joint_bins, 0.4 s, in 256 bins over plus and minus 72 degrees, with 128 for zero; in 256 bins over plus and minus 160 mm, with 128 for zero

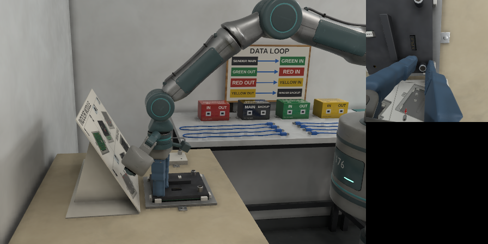R joints 1 66 66 0 47 19, 726 -7 37, 0 0 -100, 34 94 0, 24. Torso joints 258. Base. Camera 822 932 498, -16 -95 -27, -99 16 2

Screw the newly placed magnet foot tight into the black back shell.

128 126 132 128 126 41 67 128 128 128 128
